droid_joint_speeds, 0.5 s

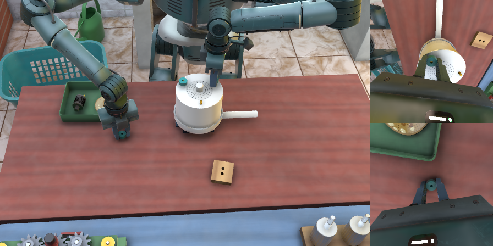R joints 100 41 -124 106 -89 62 33, 432 -197 15, -1 0 -100, -48 88 0, 24. L joints 114 31 -103 126 -74 77 -2, 317 75 174, 0 -1 -100, 100 -6 0, 23. Torso joints 356. Base. Camera 1194 72 1053, -62 -6 -78, -11 99 1

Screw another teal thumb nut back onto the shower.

[-0.01, 0.00, 0.00, -0.01, 0.00, -0.01, 0.00, 0.85, -0.18, 0.02, 0.18, 0.00, -0.09, 0.15, -2.05, 0.84, 0.002, 0.000, 0.000, 0.000]
